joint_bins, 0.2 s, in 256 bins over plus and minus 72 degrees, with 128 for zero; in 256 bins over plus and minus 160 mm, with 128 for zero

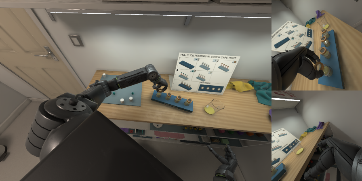R joints -35 28 -2 121 -42 -21 146, 411 -272 919, 77 54 -34, 57 -82 -1, 81, tips 13 -10 103, 18 89 104, 4 90 105, -11 90 102, -24 88 86. L joints 40 37 -44 98 54 -66 -2, 547 134 954, 0 0 -100, -74 67 0, 26, tips 12 -19 104, 20 -56 105, 5 -59 105, -9 -36 47, -18 -36 43. Torso joints 810. Base. Head 36 52. Camera 113 44 1473, 50 36 -79, 59 -81 0

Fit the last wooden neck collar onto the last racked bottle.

128 128 128 128 128 128 128 255 128 128 128 128 128 128 128 128 128 128 128 128 128 128 128 127 128 128 127 128 129 128 34 128 128 128 128 128 128 128 128 128 128 128 128 128 128 128 128 128 128 128 128 128
